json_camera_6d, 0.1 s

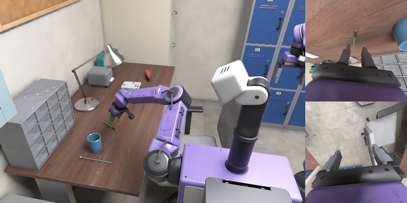R 592 -91 1032, 0 84 55, -98 -11 16, 94. L -215 92 1360, -33 55 77, -74 36 -57, 35. Camera 1670, 0 -84 -55
{"right": {"position": [0.592, -0.091, 1.032], "rotation": [-0.197, 0.538, -0.820, -0.980, -0.111, 0.163], "gripper": 0.094}, "left": {"position": [-0.215, 0.092, 1.360], "rotation": [0.583, 0.759, -0.290, -0.744, 0.355, -0.566], "gripper": 0.035}}

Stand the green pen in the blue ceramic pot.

{"right": {"position": [0.592, -0.091, 1.032], "rotation": [-0.197, 0.537, -0.820, -0.980, -0.111, 0.163], "gripper": 0.094}, "left": {"position": [-0.231, 0.122, 1.410], "rotation": [0.600, 0.760, -0.251, -0.721, 0.377, -0.581], "gripper": 0.035}}
